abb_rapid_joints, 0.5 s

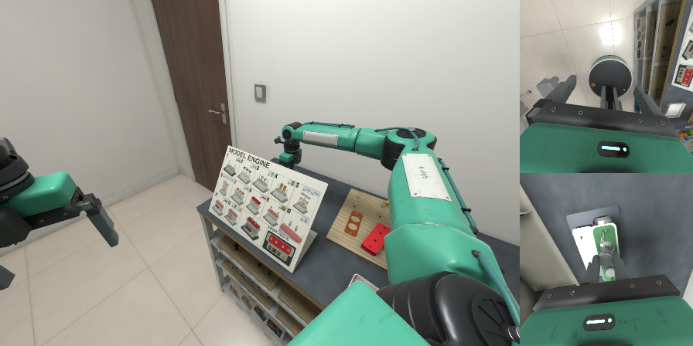R joints 107 61 -115 77 100 -83 -2, 634 -528 106, -2 0 -100, 26 -97 0, 24. L joints 117 39 -83 120 -60 99 -95, 411 122 318, 0 0 -100, 0 -100 0, 110. Torso joints 551. Base. Head -32 33. Camera 130 -49 562, 71 -44 -55, -53 -85 0
T_ROB_R: MoveAbsJ [107.0,61.1,-114.9,76.8,100.3,-83.3,-1.9], vmax, fine, tool0;
T_ROB_R: g_MoveTo 24.5;
T_ROB_L: MoveAbsJ [116.8,38.6,-83.2,120.1,-59.9,99.0,-94.8], vmax, fine, tool0;
T_ROB_L: g_MoveTo 110.0;
Set_torso [550.6];
Set_base [0.0,0.0,0.0];
Set_head [-32.1,33.0];

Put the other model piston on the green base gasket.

T_ROB_R: MoveAbsJ [106.1,61.1,-114.9,76.7,100.1,-82.5,-1.9], vmax, fine, tool0;
T_ROB_R: g_MoveTo 0.2;
T_ROB_L: MoveAbsJ [116.8,38.5,-83.2,120.0,-59.9,99.0,-94.8], vmax, fine, tool0;
Set_base [0.1,0.1,0.0];
